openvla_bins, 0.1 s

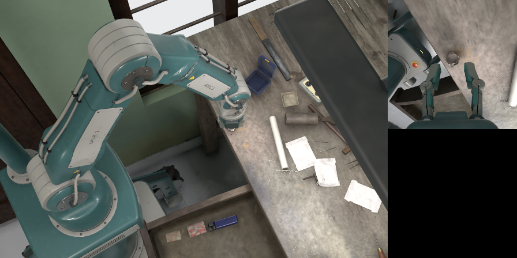R 94 -15 1401, 7 35 93, 100 -4 -6, 33. Camera 1312, -7 -41 -91

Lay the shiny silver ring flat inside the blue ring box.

128 129 132 128 128 128 119
